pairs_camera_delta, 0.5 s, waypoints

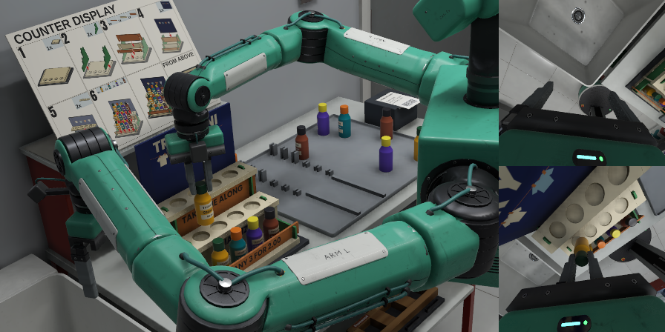R -100 42 1504, 9 88 46, 96 -20 20, 23. L -229 166 1192, 8 88 46, 32 -46 83, 110. Base. Camera 939, -8 -88 -46

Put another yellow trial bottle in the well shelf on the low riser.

R: position x=-12 y=+26 z=+4 rotation rx=-0.4 ry=-0.6 rz=+0.1 grip=-23 | L: position x=+1 y=-2 z=+0 | base forward=+0 left=+0 turn_left=+0.0
